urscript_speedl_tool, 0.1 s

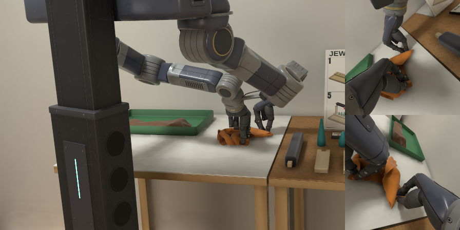R 292 486 1681, 0 100 1, -71 0 71, 0, tips 14 36 125, 24 49 125, 8 50 125, -10 40 59, -21 40 54. L 208 485 1585, 0 100 0, -33 1 -94, 0, tips 15 -34 126, 24 -47 125, 8 -49 126, -10 -40 61, -21 -40 55. Base. Camera 1281, -2 24 97, 100 7 0

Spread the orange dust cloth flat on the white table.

speedl(in_tool([0.000, 0.000, 0.000, 0.00, 0.00, 0.00]), a=5) # right
rq_move(255) # right
set_thumb([0.000, 0.000, 0.000]) # right
set_index([0.000, 0.000, 0.000]) # right
set_middle([0.000, 0.000, 0.000]) # right
set_ring([0.000, 0.000, 0.000]) # right
set_little([-0.003, 0.009, -0.012]) # right
speedl(in_tool([0.000, 0.000, 0.000, 0.00, 0.00, 0.00]), a=5) # left
rq_move(255) # left
set_thumb([0.000, 0.000, 0.000]) # left
set_index([0.000, 0.000, 0.000]) # left
set_middle([0.000, 0.000, 0.000]) # left
set_ring([0.001, -0.005, -0.015]) # left
set_little([-0.003, -0.001, -0.013]) # left
set_base([0.000, 0.000, 0.00])
